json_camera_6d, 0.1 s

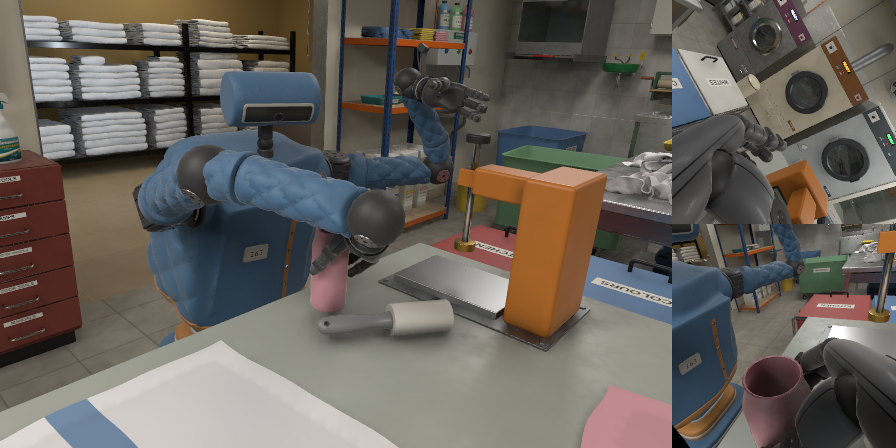R -7 61 840, -57 54 61, 60 -23 77, 53, tips 17 11 124, 27 80 125, 6 81 125, -15 75 121. L 267 -284 1123, -11 30 -95, -94 -33 0, 96, tips 17 13 122, 29 -106 123, 6 -107 125, -18 -107 121. Camera 435, 4 -95 -32
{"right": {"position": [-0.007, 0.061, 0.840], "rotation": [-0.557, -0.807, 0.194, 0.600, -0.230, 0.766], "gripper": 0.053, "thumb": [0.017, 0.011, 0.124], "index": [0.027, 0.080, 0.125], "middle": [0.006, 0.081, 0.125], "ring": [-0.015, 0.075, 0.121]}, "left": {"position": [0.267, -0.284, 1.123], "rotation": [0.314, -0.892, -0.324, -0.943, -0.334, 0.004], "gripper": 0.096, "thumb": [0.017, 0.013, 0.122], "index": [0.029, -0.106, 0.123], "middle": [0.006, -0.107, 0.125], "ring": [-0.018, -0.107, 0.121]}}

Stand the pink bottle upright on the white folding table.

{"right": {"position": [-0.008, 0.062, 0.843], "rotation": [-0.557, -0.810, 0.182, 0.593, -0.235, 0.770], "gripper": 0.038, "thumb": [0.018, 0.027, 0.122], "index": [0.026, 0.071, 0.124], "middle": [0.006, 0.074, 0.124], "ring": [-0.015, 0.075, 0.121]}, "left": {"position": [0.267, -0.284, 1.123], "rotation": [0.314, -0.892, -0.324, -0.943, -0.333, 0.004], "gripper": 0.096, "thumb": [0.017, 0.013, 0.122], "index": [0.029, -0.106, 0.124], "middle": [0.006, -0.107, 0.125], "ring": [-0.018, -0.107, 0.121]}}
